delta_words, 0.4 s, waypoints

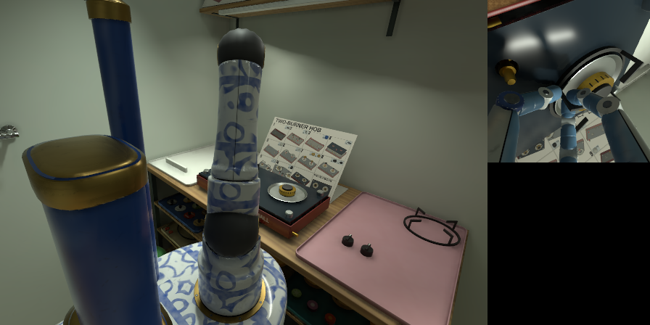R 4 426 908, 2 78 62, -2 -62 78, 3, tips 0 -19 145, 5 2 146, -5 2 145. Base. Camera 527, 2 38 92, 100 -4 0

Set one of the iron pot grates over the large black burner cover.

R right 1 near 1 open 8t500496500i503502500m497502500 B500500500
